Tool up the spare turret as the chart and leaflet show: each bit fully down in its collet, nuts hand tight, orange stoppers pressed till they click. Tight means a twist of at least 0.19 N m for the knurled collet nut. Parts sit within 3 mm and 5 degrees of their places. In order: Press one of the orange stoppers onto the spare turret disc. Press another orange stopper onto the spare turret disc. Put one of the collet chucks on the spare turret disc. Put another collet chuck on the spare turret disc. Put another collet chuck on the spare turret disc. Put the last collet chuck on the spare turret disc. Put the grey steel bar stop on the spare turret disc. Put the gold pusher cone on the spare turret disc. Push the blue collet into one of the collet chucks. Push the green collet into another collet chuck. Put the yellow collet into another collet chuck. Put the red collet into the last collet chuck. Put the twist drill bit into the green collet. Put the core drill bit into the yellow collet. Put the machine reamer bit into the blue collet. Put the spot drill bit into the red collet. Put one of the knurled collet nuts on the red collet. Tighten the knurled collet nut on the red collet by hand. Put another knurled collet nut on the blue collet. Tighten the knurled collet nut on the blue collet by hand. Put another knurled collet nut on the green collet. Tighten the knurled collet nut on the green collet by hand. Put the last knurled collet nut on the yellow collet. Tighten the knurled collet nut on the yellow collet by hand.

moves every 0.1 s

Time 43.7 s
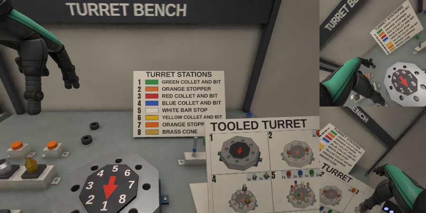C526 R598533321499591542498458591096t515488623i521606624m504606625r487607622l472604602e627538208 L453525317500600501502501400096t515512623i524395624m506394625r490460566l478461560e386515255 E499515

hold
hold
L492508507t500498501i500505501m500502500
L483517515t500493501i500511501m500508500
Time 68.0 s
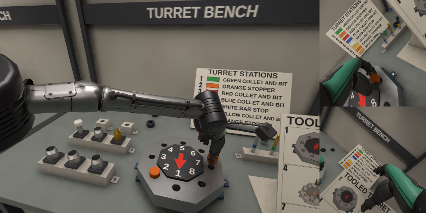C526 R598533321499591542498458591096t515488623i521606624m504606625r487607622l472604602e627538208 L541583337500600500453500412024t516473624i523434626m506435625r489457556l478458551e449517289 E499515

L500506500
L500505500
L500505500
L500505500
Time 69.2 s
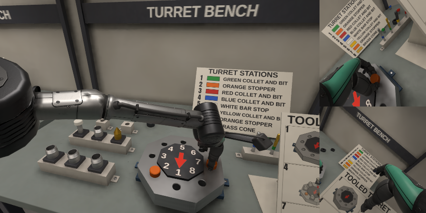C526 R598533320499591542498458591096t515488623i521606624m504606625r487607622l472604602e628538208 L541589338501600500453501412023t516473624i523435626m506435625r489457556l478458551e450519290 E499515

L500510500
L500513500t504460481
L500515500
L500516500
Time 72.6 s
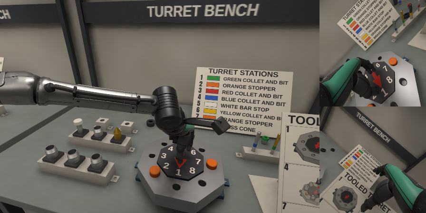C526 R598533320499591542498458591096t515488623i521606624m504606625r487607622l472604602e627538208 L516581338501600500459500409045t515483624i524423626m506423625r490460566l479461560e427512284 E499515

L444494501500495501500e457497483
L444495501499495500500e457501481
L444495502499495500500e459500478
L444496502499495501500
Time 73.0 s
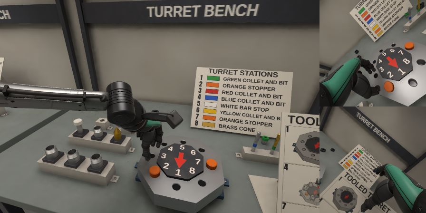C526 R598533320499591542498458591096t515488623i521606624m504606625r487607622l472604602e627538208 L492578339501600500466500406045t515483624i524423626m506423625r490460566l479461560e409512276 E499515

L445495501500495501500
L444497501500494501500
L445497501500494500500e469507473
L446500502499495500500e471508472
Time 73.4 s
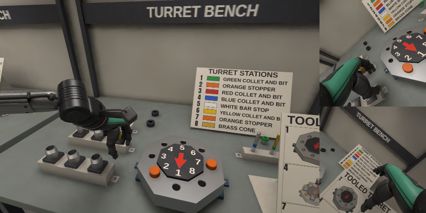C526 R598533320499591542498458591096t515488623i521606624m504606625r487607622l472604602e627538208 L469577340500600501474501404045t515483624i524423626m506423625r490460566l479461560e394515265 E499515

L451503501e475512475
L462508501499498501500e482512482
L476508501e489509489
L489506500e496504496
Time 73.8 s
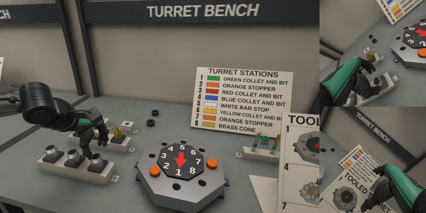C526 R598532320499591542498458591096t515488623i521606624m504606625r487607622l472604602e628538208 L453579340500600500477500403045t515483624i524423626m506423625r490460566l479461560e386519257 E499515

hold
hold
hold
hold
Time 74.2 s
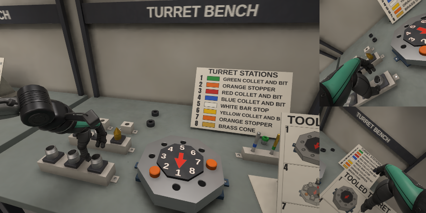C526 R598533320499591542498458591096t515488623i521606624m504606625r487607622l472604602e627538208 L452580340500600500477500403045t515483624i524423626m506423625r490460566l479461560e385520257 E499515

L500509501501500500500
L499518502501501500500
L499521501
L499517501
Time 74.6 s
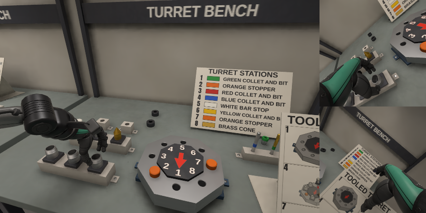C526 R598533320499591542498458591096t515488623i521606624m504606625r487607622l472604602e627538208 L452586341500600500476500403045t515483624i524423626m506423625r490460566l479461560e385522258 E499515

L500515500501500500500
L500513499
L500508499
hold
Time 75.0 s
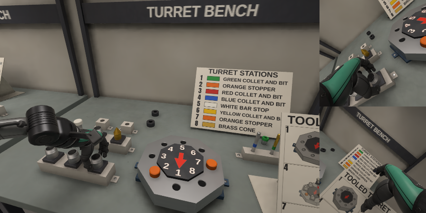C526 R598533320499591542498458591096t515488623i521606624m504606625r487607622l472604602e627538208 L452591341500600501476501403045t515483624i524423626m506423625r490460566l479461560e385524258 E499515

hold
hold
Lt500496500i500506499m500504500
hold
Lt500496500i500506500m500504500
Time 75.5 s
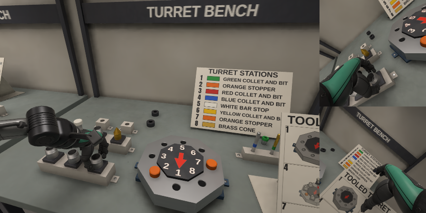C526 R598533320499591542498458591096t515488623i521606624m504606625r487607622l472604602e627538208 L452591341500600501476501403037t515480624i524428625m506427625r490460566l479461560e385524258 E499515

Lt500497500i500504500m500504500
L500500500t500497500i500504500m500504500
Lt499497500i500505500m500504500
Lt499497500i500504500m500504500
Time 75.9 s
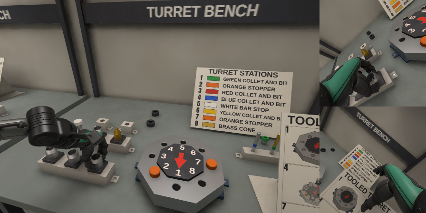C526 R598533320499591542498458591096t515488623i521606624m504606625r487607622l472604602e627538208 L452591341500600501476501403031t515477624i524432625m506431625r490460566l479461560e385524258 E499515

Lt500501500i500499500m500504500
Lm500504500
Lt500495499i499503499m500501499
Lt501486498i499508499m500505498r500500497l500500498
hold
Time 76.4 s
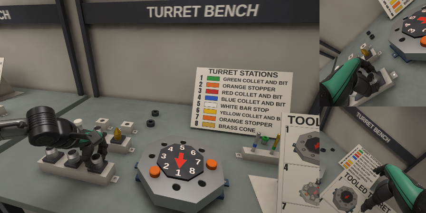C526 R598533320499591542498458591096t515488623i521606624m504606625r487607622l472604602e627538208 L452591341500600501476501403028t515476624i524433625m506433625r490460565l479461559e385524259 E499515

L500494500t501488498r500500497l501500497
L500484500t501487497i499508498m500506498r500500497l501499497e501493498
L500474501t501484496i499509497m500508497r500500497e501488496
L501469500t501482495i499510497m500509497r500500497l500500498
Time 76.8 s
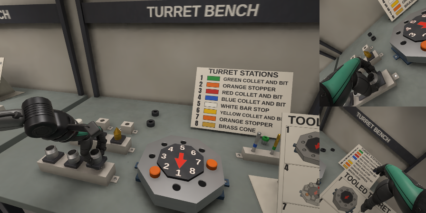C526 R598533320499591542498458591096t515488623i521606624m504606625r487607622l472604602e628538207 L452586341500600501476501403027t515476624i524434626m506433625r490460562l479460556e385521257 E499515

L511469501t502479494i498511497m499510497r500500497l500500498
L528473504500501500500t502477493i498512497m499511496l500500498
L542478508500505500500r500499497l500499498
L546485508500510500500i498512496l500499498
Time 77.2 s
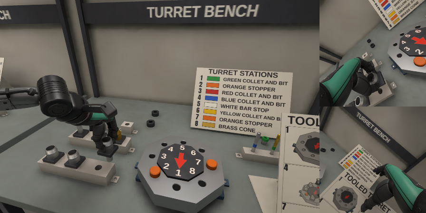C526 R598533320499591542498458591096t515488623i521606624m504606625r487607622l472604602e627538208 L464575343500600501471501404026t515475624i524434626m506433625r490459558l479460553e391516262 E499515

L547487508500515500500l500499498e526490523
L549487508500518500500e530490524
L552486509500518500500i499512496r500499499l500499499
L554487509500515499500
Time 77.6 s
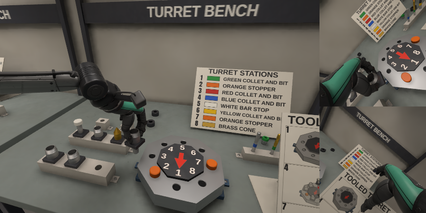C526 R598533320499591542498458591096t515488623i521606624m504606625r487607622l472604602e628538208 L482571346499600500452500413026t515475624i523434625m506434625r490459557l478459551e403513273 E499515

L556488509500514499500
L556488509500514499500r499499499e542501524
L555488509500514499500e543502521
L555489509501515499500e544506519
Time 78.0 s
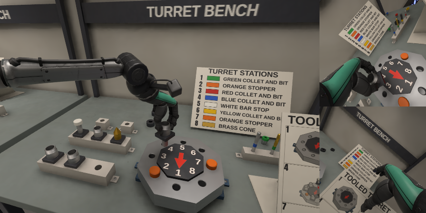C526 R598533320499591542498458591096t515488623i521606624m504606625r487607622l472604602e627538208 L508566350500600499433499426026t515475624i524435625m506434625r490458556l478458551e420514283 E499515

L552491509501517499500e544513517
L547495508501519500500e543517515
L544500508501516500500e545517512
L546507508500510499500e550515508
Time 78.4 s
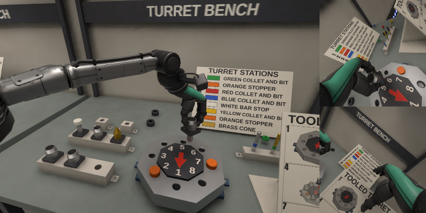C526 R598533320499591542498458591096t515488623i521606624m504606625r487607622l472604602e627538207 L529565354499600500417499444026t515475624i524435625m506434625r490458556l478458551e439520289 E499515

L540514506500505499500
L525520503501503500500
L510517502501502500500
L501508501
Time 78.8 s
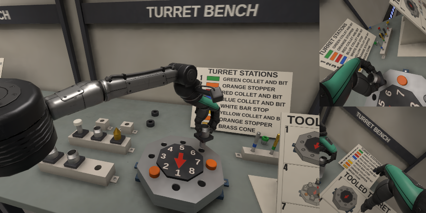C526 R598533320499591542498458591096t515488623i521606624m504606625r487607622l472604602e627538208 L538572355499600499415499448026t515475624i524435625m506433625r490458556l478458551e452526290 E499515

hold
hold
hold
hold
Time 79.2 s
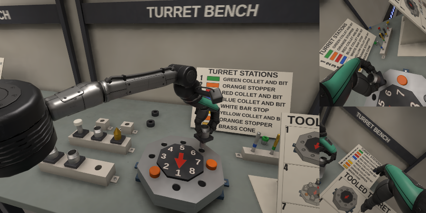C526 R598533320499591542498458591096t515488623i521606624m504606625r487607622l472604602e627538208 L538573355500600500415500448026t515475624i524435625m506433625r490458556l478458551e452526291 E499515

hold
hold
L500499500
L501501500499498500500
L501504499498496500500
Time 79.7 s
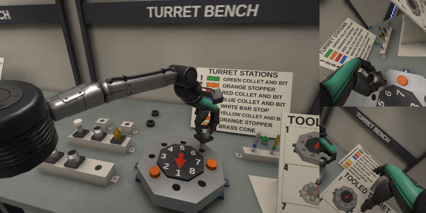C526 R598533320499591542498458591096t515488623i521606624m504606625r487607622l472604602e627538208 L538574356500600499416499446026t515475624i524435625m506433625r490458556l478458551e452527291 E499515

L501505499498496500500
L501504499498496500500
L500504500
L500504500
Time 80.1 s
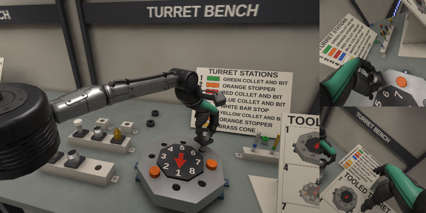C526 R598533320499591542498458591096t515488623i521606624m504606625r487607622l472604602e627538208 L539576355500600496418498443026t515475624i524435625m506433625r490458556l478458551e453527291 E499515

L500504499e498507501
L500504499
L499504500
L500504500
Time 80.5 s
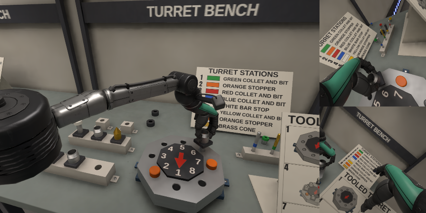C526 R598533320499591542498458591096t515488623i521606624m504606625r487607622l472604602e627538207 L539579355500600496418498443026t515475624i524435625m506434625r490458556l478458551e452530291 E499515

L500504499
L500504499
L499504499
L500504499
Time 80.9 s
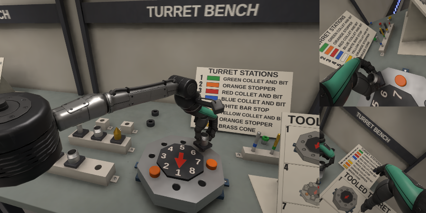C526 R598533320499591542498458591096t515488623i521606624m504606625r487607622l472604602e627538208 L539581355500600496418498443026t515475624i524435625m506434625r490458556l478458551e452531291 E499515

L500504499
L500504499
L500504499
L500504500
